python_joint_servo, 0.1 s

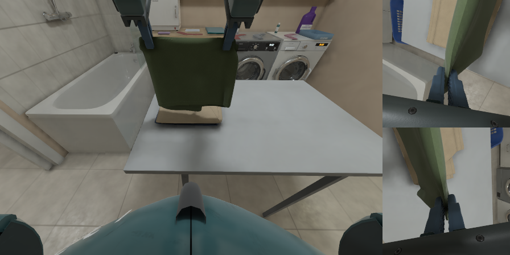R joints 131 25 -100 83 -76 87 -33, 528 -100 1112, 44 1 -90, 90 1 44, 8. L joints 127 27 -95 83 -80 91 -34, 531 115 1114, 44 0 -90, -90 -1 -44, 8. Torso joints 265. Base. Head 0 45. Camera 111 0 1195, 71 0 -71, 0 -100 0
right.servo_j([2.282, 0.435, -1.750, 1.456, -1.329, 1.526, -0.582])
right.gripper.move(0.008)
left.servo_j([2.221, 0.471, -1.660, 1.454, -1.402, 1.593, -0.587])
left.gripper.move(0.008)
torso.move(0.265)
base.move(0.000, 0.000, 0.000)
head.move(-0.001, 0.784)

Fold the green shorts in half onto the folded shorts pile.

right.servo_j([2.280, 0.416, -1.785, 1.427, -1.372, 1.460, -0.596])
right.gripper.move(0.007)
left.servo_j([2.206, 0.464, -1.674, 1.430, -1.462, 1.539, -0.606])
left.gripper.move(0.005)
torso.move(0.266)
head.move(0.000, 0.784)
